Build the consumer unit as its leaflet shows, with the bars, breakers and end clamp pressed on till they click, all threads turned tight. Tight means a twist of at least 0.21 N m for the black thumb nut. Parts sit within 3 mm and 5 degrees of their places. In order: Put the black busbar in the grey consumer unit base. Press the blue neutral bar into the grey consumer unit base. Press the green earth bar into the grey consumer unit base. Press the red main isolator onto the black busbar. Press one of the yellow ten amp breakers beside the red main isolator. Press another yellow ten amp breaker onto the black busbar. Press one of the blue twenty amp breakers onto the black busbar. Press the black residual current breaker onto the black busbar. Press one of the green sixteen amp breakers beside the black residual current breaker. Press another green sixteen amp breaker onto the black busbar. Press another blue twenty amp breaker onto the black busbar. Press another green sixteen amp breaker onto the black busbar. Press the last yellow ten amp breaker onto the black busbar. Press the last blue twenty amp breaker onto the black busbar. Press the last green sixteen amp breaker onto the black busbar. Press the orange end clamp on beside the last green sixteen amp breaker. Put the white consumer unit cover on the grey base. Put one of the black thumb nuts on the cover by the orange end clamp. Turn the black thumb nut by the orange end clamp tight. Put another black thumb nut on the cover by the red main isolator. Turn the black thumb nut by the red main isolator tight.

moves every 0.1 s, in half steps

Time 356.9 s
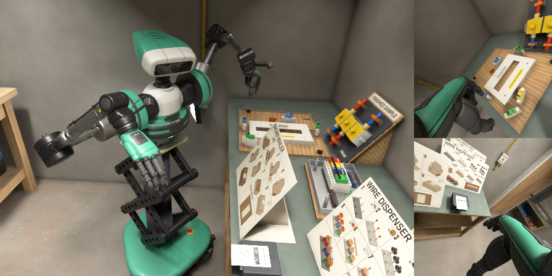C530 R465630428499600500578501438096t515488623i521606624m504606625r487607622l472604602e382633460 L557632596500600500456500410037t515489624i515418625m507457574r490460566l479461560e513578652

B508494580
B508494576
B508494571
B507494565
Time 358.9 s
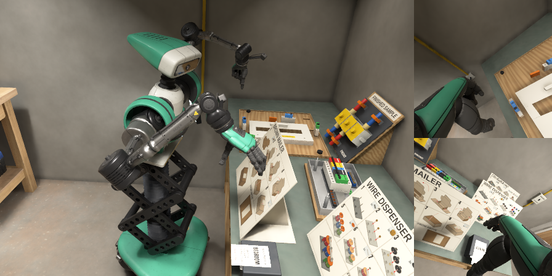C530 R527630442499600500597501476096t515488623i521606624m504606625r487607622l472604602e438634437 L550639640499600500497500400037t515489624i515418625m507457574r490460566l479461560e483580667

L537610524
L523618515
L513620509
L510618506
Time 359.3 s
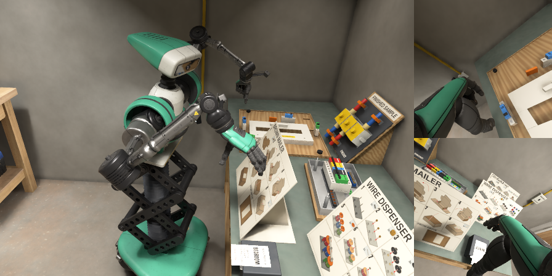C530 R527630442499600500597501476096t515488623i521606624m504606625r487607622l472604602e438634437 L556662644499600501497501400037t515489624i515418625m507457574r490460566l479461560e493585669

L507610505
L504588503499498498500
L500562500
L500530500
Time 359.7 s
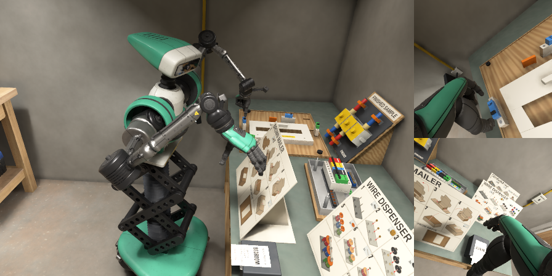C530 R527630442499600500597501476096t515488623i521606624m504606625r487607622l472604602e438634437 L557680645500600500498500400037t515489624i515418625m507457574r490460566l479461560e502589669

L500510500
L500500500500500500500
hold
L500502500
L499516498500498500500
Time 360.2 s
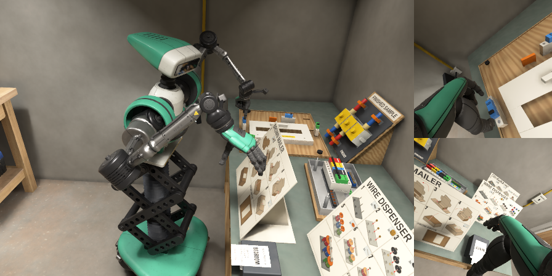C530 R527630442499600500597501476096t515488623i521606624m504606625r487607622l472604602e438634437 L557682645500600500498500400037t515489624i515418625m507457574r490460566l479461560e503590668

L501534497
L502542499500498500500
L502538499
L500524500
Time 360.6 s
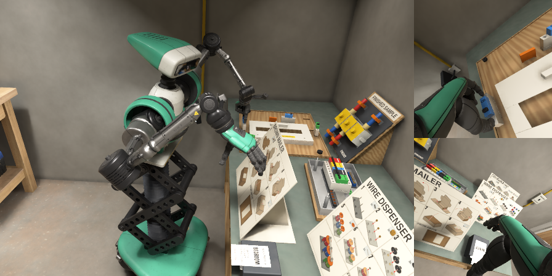C530 R527630442499600500597501476096t515488623i521606624m504606625r487607622l472604602e438634437 L557690644500600500499500400037t515489624i515418625m507457574r490460566l479461560e508593667

hold
Li500499500
hold
hold
hold
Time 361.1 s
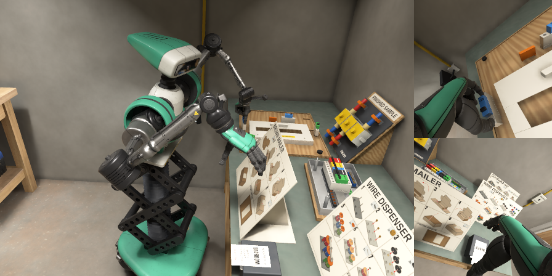C530 R527630442499600500597501476096t515488623i521606624m504606625r487607622l472604602e438634437 L557691644500600500499500400037t515489624i515418625m507457574r490460566l479461560e509593667

Li499499500
L498502501
hold
hold
Lt499495500i500506500
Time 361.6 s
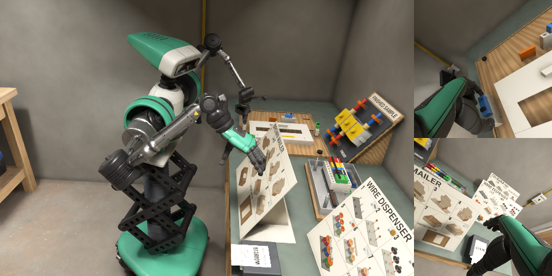C530 R527630442499600500597501476096t515488623i521606624m504606625r487607622l472604602e438634437 L557691644500600501499501400037t515489624i515418625m507457574r490460566l479461560e509593667

Lt499489500i500510500
Lt500488499i501513499r500500499l500500499
Lt503469492i504532492m500500497r500500497l501500498
Lt505453481i507545480l501500497
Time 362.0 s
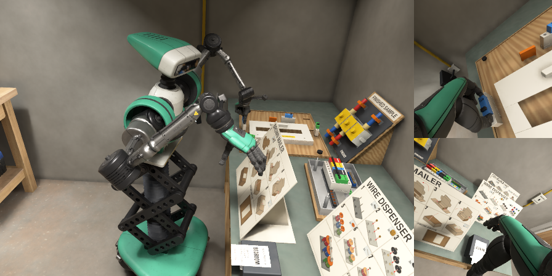C530 R527630442499600500597501476096t515488623i521606624m504606625r487607622l472604602e438634437 L557691644500600501499501400024t515481624i515427625m507456572r490460564l479461558e508593667

Lt506450477i508547476m500500497r500500497
Li508547476m500500497r500500497l501500497
Lt505457482i507544481m500500497r500500497
Lt503465487i505540486m500500497r500500497l500500498
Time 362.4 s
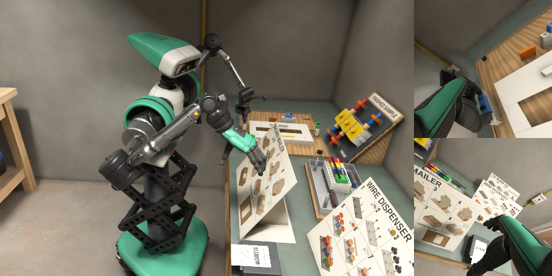C530 R527630442499600500597501476096t515488623i521606624m504606625r487607622l472604602e438634437 L557691644500600501499501400022t515477624i514424624m507456568r491460561l480461555e509593667

Lt502473491i505534490m500500497r500500497l500500498
L500488500t501479495i503527494m500500497l500500498
L500468500t501483496i500523495m500500497r499499498l500499498
L500436500t502486497i501517496m500500497l500499498e465474502
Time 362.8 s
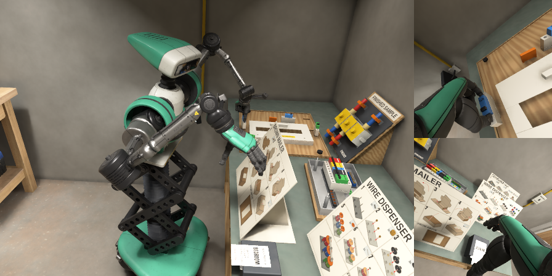C530 R527630442499600500597501476096t515488623i521606624m504606625r487607622l472604602e438634437 L557688644500600500499500400024t515480624i515426625m507456565r491460558l479461553e507592668

L500404500t502488498i502512498m500499498r500499498
L515388503500506500500t501490499i502510499r500499499l500499499
L541392510500518500500t501485497i502515497r500498499
L574418521502530499500t501477494i502522494l500499500
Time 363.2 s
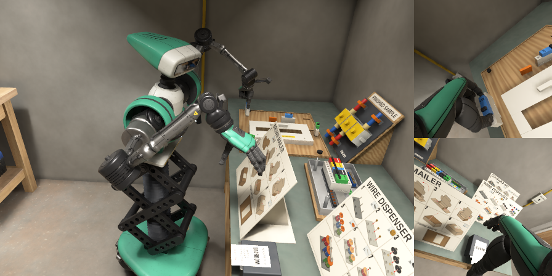C530 R526630442499600500597501476096t515488623i521606624m504606625r487607622l472604602e438634437 L562666646500600500491500400025t515481624i516426625m507455563r490458557l478459551e498587669

L603456531502540499500t501476494i502523494
L621486535500546500500t502476494i503524494r500499499l500499499
L627500538500548500500t502476494
L627500538501550497500t502477494i503523494e543520492
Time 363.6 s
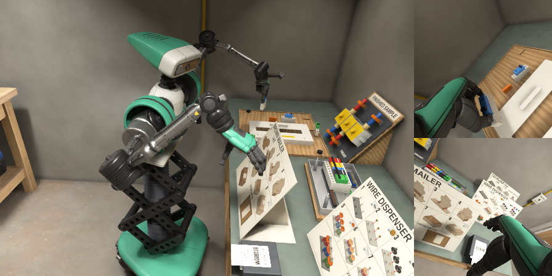C530 R527630442499600500597501476096t515488623i521606624m504606625r487607622l472604602e438634437 L583662651499600500464500407024t515480624i516427625m507455563r490457556l478458551e503589668

L625500537501550497500
L624498536501548497500t502479495i502521495
L622500537500548496500i503520495
L608502532500542496500t502480496
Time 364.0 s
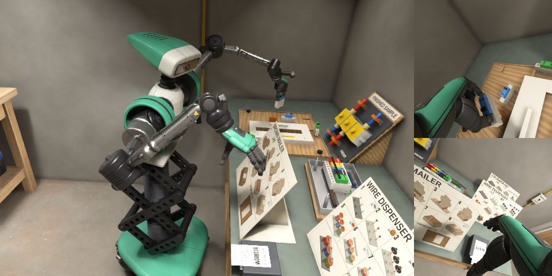C530 R527630442499600500597501476096t515488623i521606624m504606625r487607622l472604602e438634437 L611662659499600500432499427025t515481624i515426625m507455563r490457556l478458551e512594666

L582502525500532496500t501481496i502519496
L550500515501520497500
L523500506
L504500500
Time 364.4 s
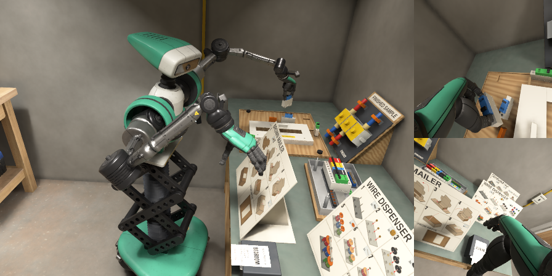C530 R527630442499600500597501476096t515488623i521606624m504606625r487607622l472604602e438634437 L621663662499600501424500435025t515481624i515426625m507455563r490457556l478458551e518598663

Lt501483496i502517496
L500500500501500497500t501484497
Li502516497
Lt501483497i502517496
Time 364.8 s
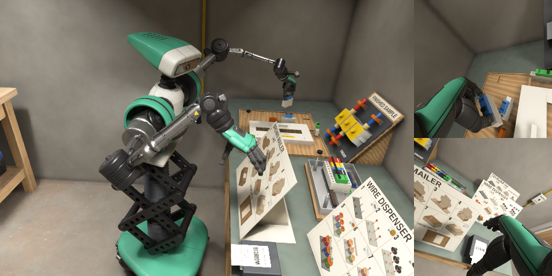C530 R527630442499600500597501476096t515488623i521606624m504606625r487607622l472604602e438634437 L621663662501600501424501435025t515481624i515426625m507455563r490457556l478458551e518598663

Lt501482496i502518496 B500500498
B500500490
B500500479
B500500467
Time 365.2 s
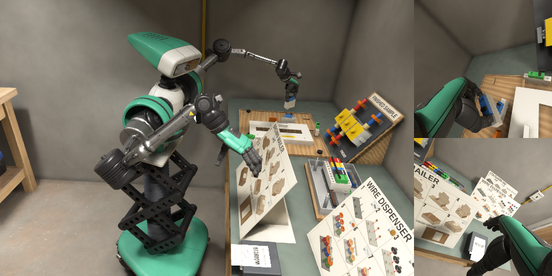C530 R523630441499600500596501473096t515488623i521606624m504606625r487607622l472604602e434634437 L623663657501600501422501437025t515481624i514427625m507455563r490457556l478458551e521598661

B500500457
B500500447
B500500438
B500500430
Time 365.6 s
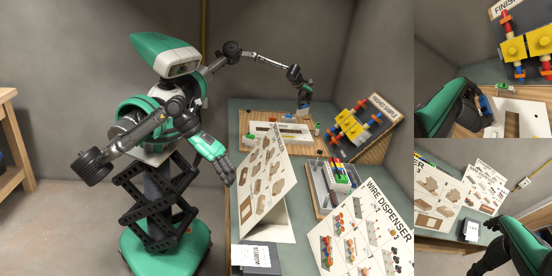C530 R501630429499600500591501458096t515488623i521606624m504606625r487607622l472604602e416634440 L636663627501600501413501451025t515481624i514427625m507455563r490457556l478458551e534598650

B500501424
B500501420
L498498501 B500500417
B501500415
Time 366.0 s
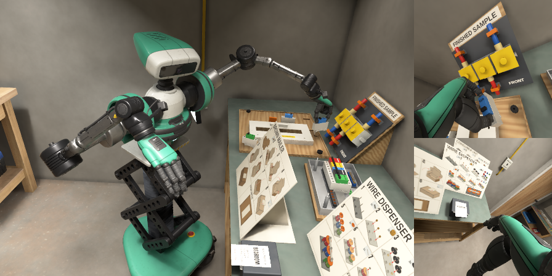C530 R469630421499600500579501438096t515488623i521606624m504606625r487607622l472604602e389634451 L645663583501600501404501472025t515481624i514427625m507455563r490457556l478458551e550598629

B501500415
B500500417
B500500422
B500500427
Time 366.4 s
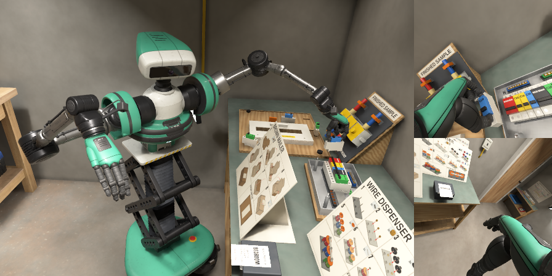C530 R439630419499600500564501423096t515488623i521606624m504606625r487607622l472604602e364634467 L644663542501600501400501493025t515481624i514427625m507455563r490457556l478458551e562598603

B500500434
B500500441
B500501451
B500500461
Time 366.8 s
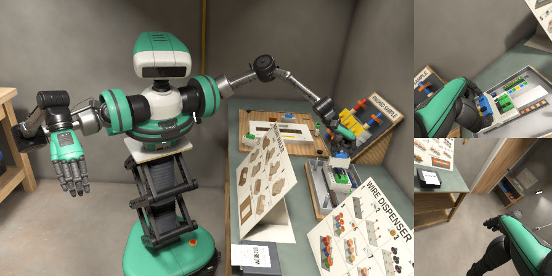C530 R412630424499600500549501413096t515488623i521606624m504606625r487607622l472604602e348634483 L636663506501600500401501511025t515481624i514427625m507455563r490457556l478458551e567598583

L501500502498500501500 B500500472
B500500483
hold
hold
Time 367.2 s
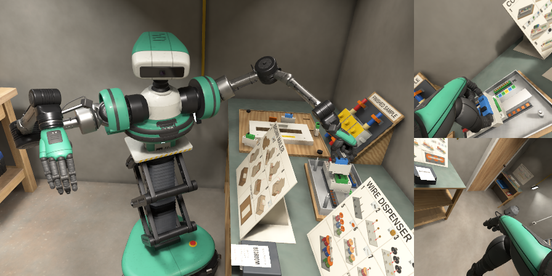C530 R406630425499600500545501411096t515488623i521606624m504606625r487607622l472604602e344634489 L633663498501600500401501515025t515481624i514427625m507455563r490457556l478458551e568598577

hold
hold
Lt500482497
hold
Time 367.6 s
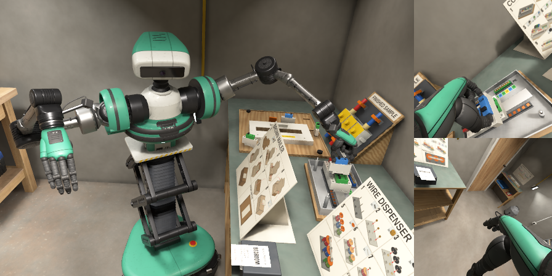C530 R406630425499600500545501411096t515488623i521606624m504606625r487607622l472604602e344634489 L634663499501600500401501515025t515481624i514427625m507455563r490457556l478458551e568598577

hold
L518510482498502501500
L534528465498506501500t501484497i503516497
L531562468t501485497i503514497
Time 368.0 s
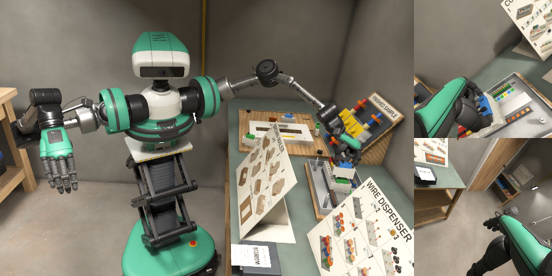C530 R406630426499600500545501411096t515488623i521606624m504606625r487607622l472604602e344634489 L638667494500600499402500518025t514481625i515427625m507455563r490457556l478458551e568601572

L517588485t501486497
L507586501497500499500i501514497
L503568505t501482496i501517496
L500546504t502478495i502521494
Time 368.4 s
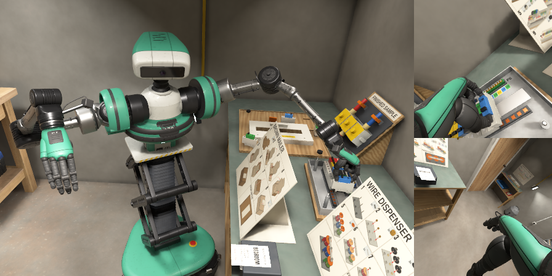C530 R407630425499600500545501411096t515488623i521606624m504606625r487607622l472604602e344634489 L639682494500600498402500518025t514481624i515427625m507455563r490457556l478458551e570606568

L499530503t502477495i502522494
L500514500
L500504500
hold
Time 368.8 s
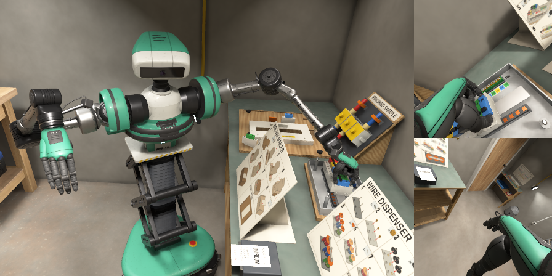C530 R406630425499600500545501411096t515488623i521606624m504606625r487607622l472604602e344634489 L639686494500600498402500518025t514481624i514427625m507455563r490457556l478458551e571608568

Lt502479495i503519495
L501502502t502480496i503518496
L500516500t502481496
L500534500
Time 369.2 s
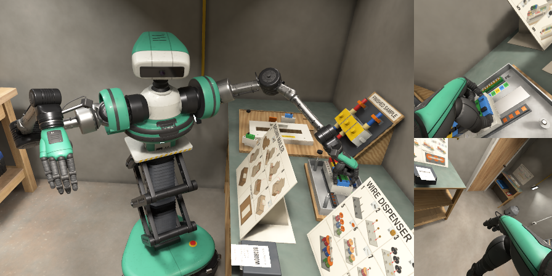C530 R406630426499600500545501411096t515488623i521606624m504606625r487607622l472604602e344634489 L639686494500600497402501518025t514481624i515427625m507455563r490457556l478458551e571608567

L501546502
L503554505t502478495i503520495
L504554503t503475494i504524494
L504550503t503472493i504527492
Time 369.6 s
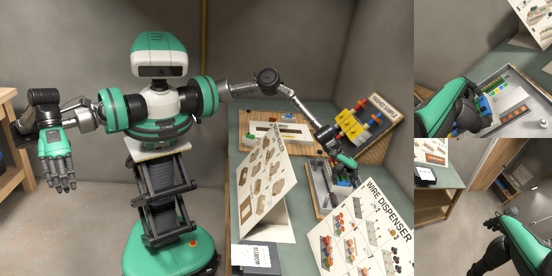C530 R405630426500600500545500411096t515488623i521606624m504606625r487607622l472604602e344634489 L639686494501600496402501518025t514481624i515426625m507455563r490457556l478458551e571609567

L504524503t504470492i505529491
L504500503
L504494503i504529491
Lt502471492i502527492
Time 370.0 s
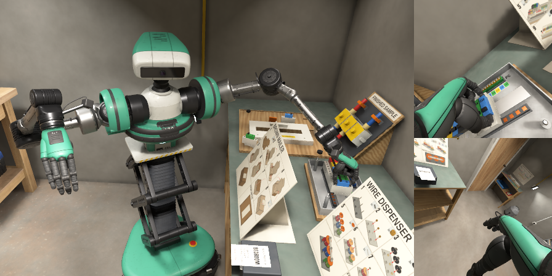C530 R407630425499600500545501411096t515488623i521606624m504606625r487607622l472604602e344634489 L639686494500600498402500518025t515482624i516428625m507455563r490457556l478458551e571608568

Lt502473493i502523493
Lt501476494i502519495
Lt501484497i502514497
Lt500494499i500505499
Lt500501500i500499500
Lt500501500
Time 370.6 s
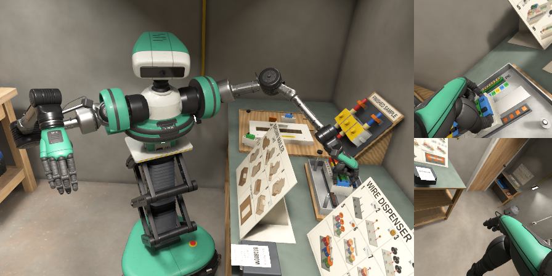C530 R406630425499600500545501411096t515488623i521606624m504606625r487607622l472604602e344634489 L639686494500600498402500518027t515483624i515427625m507455563r490457556l478458551e571608568

Lt500501500i500498500
L498498501t500501500i500498500
Lt500505500i500494500m500500502r500501502l500501501
Lt500507500i500493500m500501506r500503503
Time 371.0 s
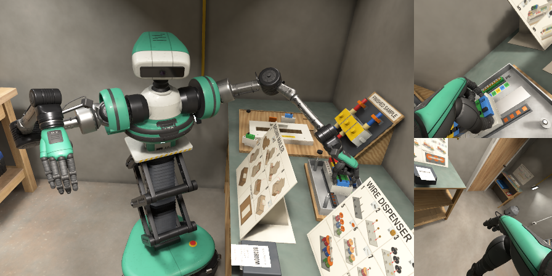C530 R406630425499600500545501411096t515488623i521606624m504606625r487607622l472604602e344634489 L639685494500600498402501518031t515486624i515424625m507455563r490458556l478458551e571608568

Lt500505500i500494500m500502507r500502506l500501504
Lt500501500m500501507r500501504l501503505
Lm500500505r500500503l501501506
Lr500500502
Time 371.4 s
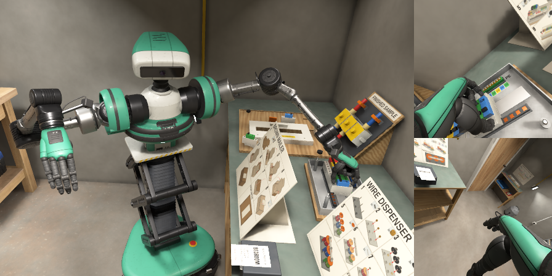C530 R406630425499600500545501411096t515488623i521606624m504606625r487607622l472604602e344634489 L639686494500600498402500518037t515490624i515418625m507457571r490460561l478461555e571608568

L500496500m499499502r500500502l500499503
L500476500r500500502l500500502
L500452504500498500500m500500501r500500502
L504426529500492500500r500500502
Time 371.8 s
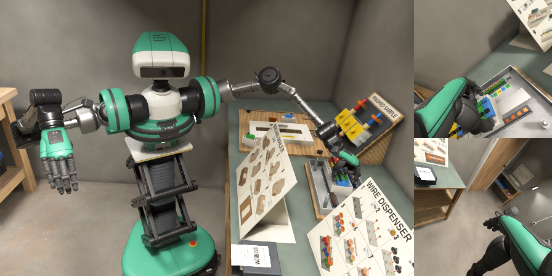C530 R407630425499600500545501411096t515488623i521606624m504606625r487607622l472604602e344634489 L639681494500600498402501517037t515489624i515418625m506456574r490460564l478461559e570606569

L505412558500482500500r500500502
L511414587500474500500
L513430605501468502500e489474571
L514460621503464501500
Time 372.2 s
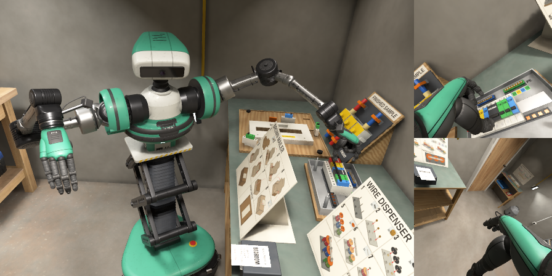C530 R406630425499600500545501411096t515488623i521606624m504606625r487607622l472604602e344634489 L641665510501600498400501501037t515489624i515418625m506457574r490460566l478461559e569601582

L516486629503460501500
L516502633501458502500
L519504634502458504500
L517502635504458503500e489514562
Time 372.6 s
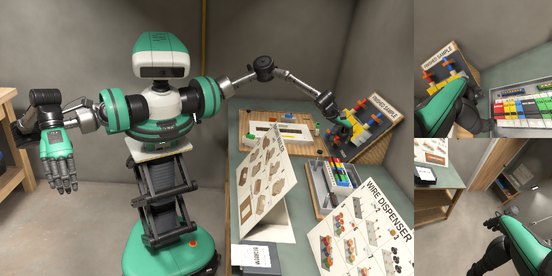C530 R406630425499600500545501411096t515488623i521606624m504606625r487607622l472604602e344634489 L645662536501600498404500473037t515489624i515418625m506457574r490460566l478461559e568603598

L517502635503456501500e485506555
L516502633503456501500e482498548
L519502634503458501500e482494539
L520502636503458501500e480490531
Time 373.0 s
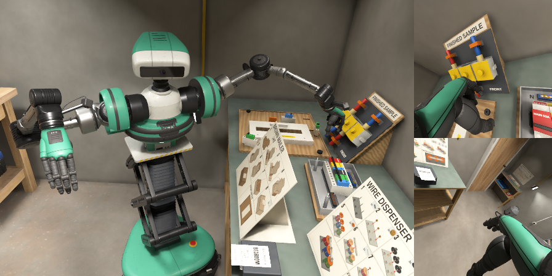C530 R406630425499600500545501411096t515488623i521606624m504606625r487607622l472604602e344634489 L649662563501600499416500446037t515489624i515418625m506457574r490460566l478461559e564604608

L518502637503458501500e481490525
L518500637503458501500e486492521
L520500636501458502500e492496515
L519506634501458502500
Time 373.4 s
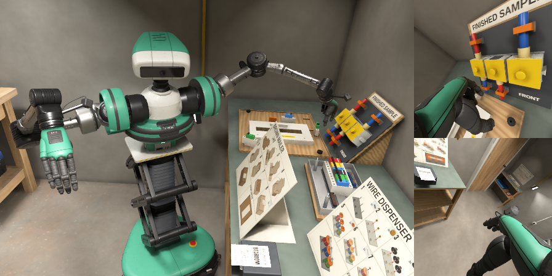C530 R406630425499600500545501411096t515488623i521606624m504606625r487607622l472604602e344634489 L652663587501600500432500427037t515489624i515418625m506457574r490460566l478461559e561602613

L518516632503458501500
L518532628503458501500
L518544623503460501500
L517558617501464502500
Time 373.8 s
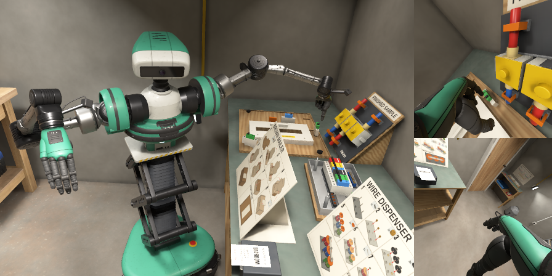C530 R406630425499600500545501411096t515488623i521606624m504606625r487607622l472604602e344634489 L656667613500600500456500410037t515489624i515418625m506457574r490460566l478461559e563608614

L513564605502468499500
L508564568502478499500
L504556529
L501536506
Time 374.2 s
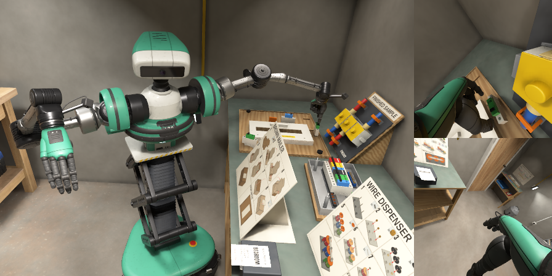C530 R407630426499600500545501411096t515488623i521606624m504606625r487607622l472604602e344634489 L658679631500600500474500403037t515489624i515418625m506457574r490460566l478461559e567617613

hold
hold
L500500500500498500500
hold
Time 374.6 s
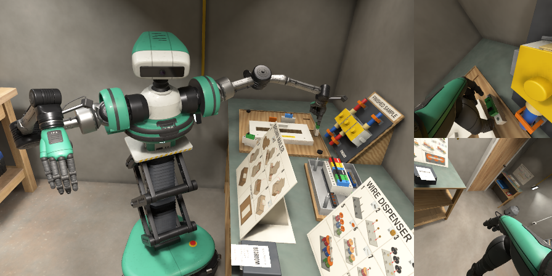C530 R406630425499600500545501411096t515488623i521606624m504606625r487607622l472604602e344634489 L658682631500600500474500403037t515489624i515418625m506457574r490460566l478461559e567618613

hold
L502514504500498500500
L504530507500496500500
L505540506
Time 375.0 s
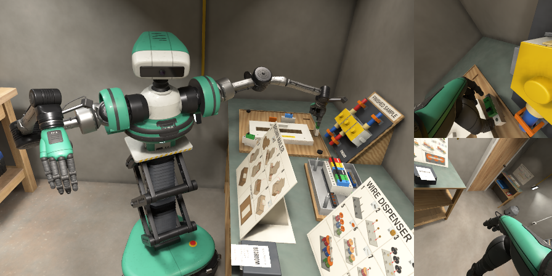C530 R406630425499600500545501411096t515488623i521606624m504606625r487607622l472604602e344634489 L659685632500600500476500403037t515489624i515418625m506457574r490460566l478461559e568621612

L504536503
L500522500
hold
hold
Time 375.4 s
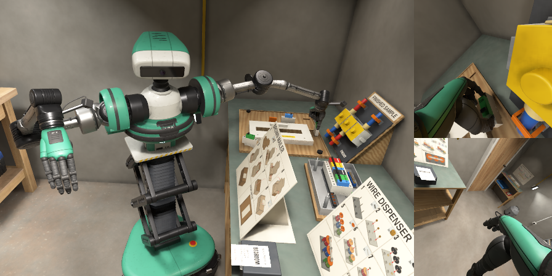C530 R406630425499600500545501411096t515488623i521606624m504606625r487607622l472604602e344634489 L659690633500600500477500403037t515489624i515418625m506457574r490460566l478461559e569624611

L500502500
Lt500498500i500503500
Lt500492500i500509500
Lt500496500i500505500
